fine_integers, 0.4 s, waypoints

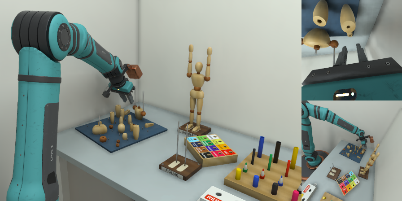R 765 348 74, 53 9 -84, -17 98 0, 29. Camera -200 -627 577, 71 61 -34, 66 -75 2
76451,34816,7429,-2242,25592,633,2910

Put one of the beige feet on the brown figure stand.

76420,34746,5231,-2237,25590,645,2910
